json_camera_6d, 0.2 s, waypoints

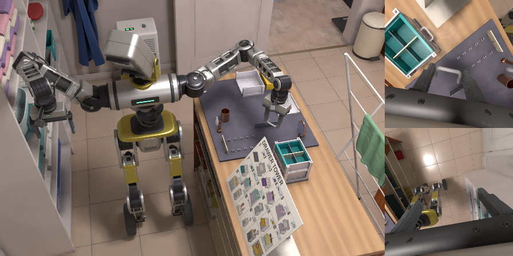R -487 15 1488, 1 69 73, -98 15 -13, 110. L 353 -26 1841, -8 76 65, -77 -46 44, 54. Base. Camera 1547, -1 -69 -73
{"right": {"position": [-0.487, 0.015, 1.488], "rotation": [0.194, 0.713, -0.674, -0.981, 0.146, -0.128], "gripper": 0.110}, "left": {"position": [0.353, -0.026, 1.841], "rotation": [-0.632, 0.462, -0.622, -0.770, -0.460, 0.442], "gripper": 0.054}, "base": [0.000, 0.000, 0.000]}

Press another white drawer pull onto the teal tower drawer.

{"right": {"position": [-0.487, 0.015, 1.488], "rotation": [0.194, 0.713, -0.674, -0.981, 0.146, -0.128], "gripper": 0.110}, "left": {"position": [0.358, 0.029, 1.831], "rotation": [-0.818, 0.304, -0.488, -0.563, -0.594, 0.574], "gripper": 0.044}, "base": [-0.001, 0.000, 0.000]}
